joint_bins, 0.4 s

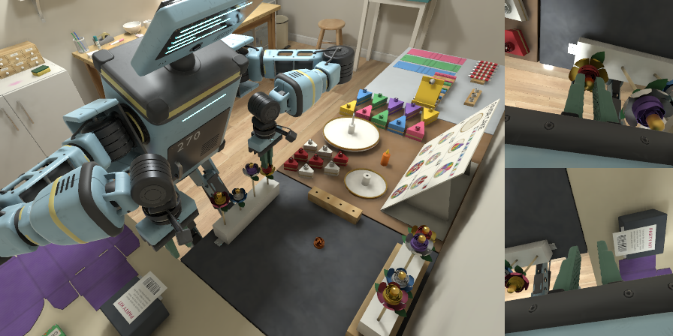R joints 132 70 -92 127 -76 98 -122, 380 -313 254, 1 0 -100, 0 -100 0, 24. L joints 117 30 -94 137 -89 87 -74, 297 93 157, 0 1 -100, -1 -100 -1, 13. Torso joints 433. Base. Camera 763 -462 819, -50 53 -68, 76 64 -7

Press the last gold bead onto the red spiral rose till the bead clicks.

128 128 128 128 128 128 128 55 127 129 127 128 126 128 127 0 128 128 128 128
